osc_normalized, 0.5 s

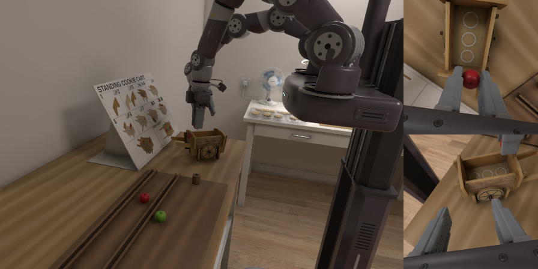R 441 -150 138, -45 61 -65, 81 59 0, 60. L 432 3 134, 2 -1 -100, -52 85 -2, 26. Base. Camera 197 927 432, 21 -92 -33, -97 -25 7

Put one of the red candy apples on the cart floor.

[0.000, 0.000, 0.000, 0.000, 0.000, 0.000, -0.27, 0.002, -0.051, -0.024, 0.012, 0.030, 0.099, 0.51, 0.000, 0.000, 0.000]
